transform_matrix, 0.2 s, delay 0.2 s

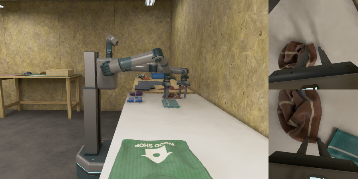R 618 26 814, -1 5 -100, 17 -98 -6, 38. L 796 104 815, -4 3 -100, 87 -50 -5, 44. Base. Camera 335 -1887 1206, -2 99 -16, 100 2 0
right matrix: 0.985 0.175 -0.013 0.618 0.175 -0.983 0.055 0.026 -0.004 -0.056 -0.998 0.814; gripper: 0.038
left matrix: 0.496 0.867 -0.045 0.796 0.868 -0.495 0.027 0.104 0.001 -0.052 -0.999 0.815; gripper: 0.044
base: 0.000 0.000 0.000

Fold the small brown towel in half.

right matrix: 0.985 0.175 -0.012 0.616 0.175 -0.983 0.046 0.033 -0.004 -0.048 -0.999 0.813; gripper: 0.018
left matrix: 0.495 0.868 -0.045 0.788 0.869 -0.494 0.027 0.108 0.001 -0.052 -0.999 0.814; gripper: 0.022
